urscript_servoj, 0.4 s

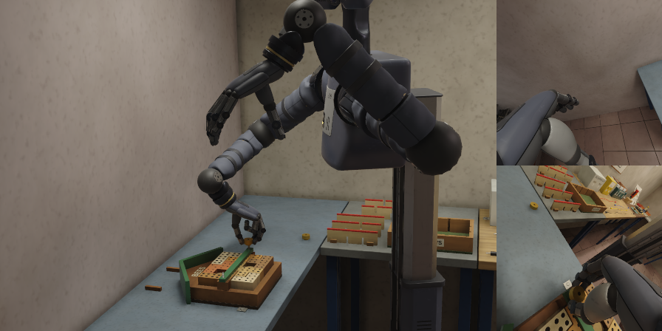R joints 46 40 -79 98 83 -101 -129, 332 -204 111, 0 0 -100, -99 -13 0, 20, tips 15 30 124, 23 64 125, 6 65 125, -10 43 56, -22 42 51. L joints -48 79 95 113 93 -99 12, 354 495 568, 0 0 -100, -100 0 0, 96, tips 15 12 123, 21 -106 124, 4 -106 125, -13 -107 122, -28 -104 102. Torso joints 918. Base. Camera 410 1638 797, -5 -97 -24, -100 6 -4
servoj([0.8037, 0.6993, -1.3777, 1.7065, 1.4478, -1.7608, -2.2544]) # right
rq_move(203) # right
set_thumb([0.015, 0.030, 0.124]) # right
set_index([0.023, 0.064, 0.125]) # right
set_middle([0.006, 0.065, 0.125]) # right
set_ring([-0.010, 0.043, 0.056]) # right
set_little([-0.022, 0.042, 0.051]) # right
servoj([-0.8449, 1.3797, 1.6565, 1.9641, 1.6208, -1.7280, 0.2046]) # left
rq_move(0) # left
set_thumb([0.015, 0.012, 0.123]) # left
set_index([0.021, -0.106, 0.124]) # left
set_middle([0.004, -0.106, 0.125]) # left
set_ring([-0.013, -0.107, 0.122]) # left
set_little([-0.028, -0.104, 0.102]) # left
set_torso([0.918])
set_base([0.000, 0.000, 0.0000])

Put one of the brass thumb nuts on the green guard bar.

servoj([0.7937, 0.6892, -1.3845, 1.6819, 1.4343, -1.7471, -2.2699]) # right
rq_move(244) # right
set_thumb([0.016, 0.042, 0.121]) # right
set_index([0.023, 0.059, 0.123]) # right
set_middle([0.006, 0.058, 0.122]) # right
set_ring([-0.010, 0.044, 0.056]) # right
set_little([-0.021, 0.042, 0.051]) # right
set_base([0.000, 0.000, -0.0001])
